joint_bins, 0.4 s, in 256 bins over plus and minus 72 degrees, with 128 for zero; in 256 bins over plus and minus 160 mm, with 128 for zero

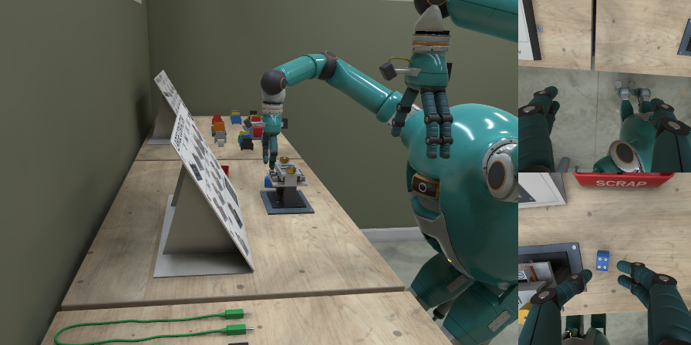R joints 148 67 -110 94 119 -81 141, 540 -188 80, -1 0 -100, -4 -100 0, 35, tips 0 -27 145, 12 25 147, -12 27 147. L joints 35 140 22 96 -38 104 -59, 375 315 275, 0 0 -100, 0 -100 0, 126, tips 0 75 145, 12 -74 147, -12 -74 147. Torso joints 346. Base. Camera 761 980 443, -15 -94 -32, -99 15 3

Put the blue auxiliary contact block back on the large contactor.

125 128 128 130 126 131 128 71 128 128 128 128 128 128 128 128 128 128 128 128 128 128 128 128 255 128 128 128 128 128 128 128 128 128 128 128 128 128
